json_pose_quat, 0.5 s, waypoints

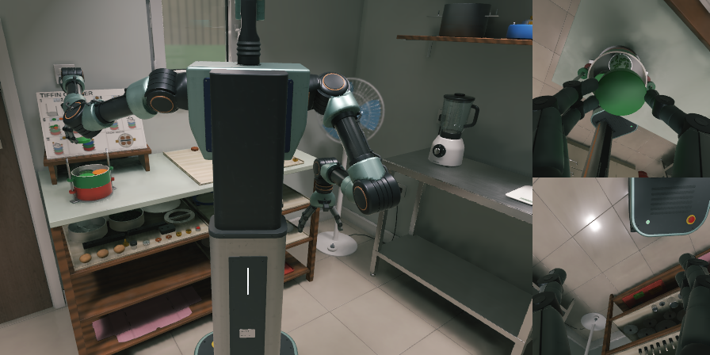R 159 -266 795, 0 0 -100, 0 100 0, 126, tips 0 -75 146, 12 74 147, -12 74 147. L 446 660 1041, -2 1 -100, 86 -51 -2, 52, tips 0 36 145, 12 -33 146, -12 -34 147. Base. Camera -997 14 1465, 92 -6 -38, -5 -100 3
{"right": {"position": [0.159, -0.266, 0.795], "rotation": [0.000, 0.000, 1.000, -0.001], "gripper": 0.126, "thumb": [0.000, -0.075, 0.146], "index": [0.012, 0.074, 0.147], "middle": [-0.012, 0.074, 0.147]}, "left": {"position": [0.446, 0.660, 1.041], "rotation": [0.010, -0.868, -0.496, 0.003], "gripper": 0.052, "thumb": [0.000, 0.036, 0.145], "index": [0.012, -0.033, 0.146], "middle": [-0.012, -0.034, 0.147]}, "base": [0.000, 0.000, 0.000]}

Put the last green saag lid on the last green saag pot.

{"right": {"position": [0.162, -0.267, 0.794], "rotation": [-0.001, 0.000, 1.000, 0.000]}, "left": {"position": [0.450, 0.659, 1.039], "rotation": [0.012, -0.868, -0.496, 0.005], "gripper": 0.037, "thumb": [0.000, 0.022, 0.142], "index": [0.012, -0.023, 0.144], "middle": [-0.012, -0.023, 0.144]}, "base": [-0.011, 0.003, 0.026]}
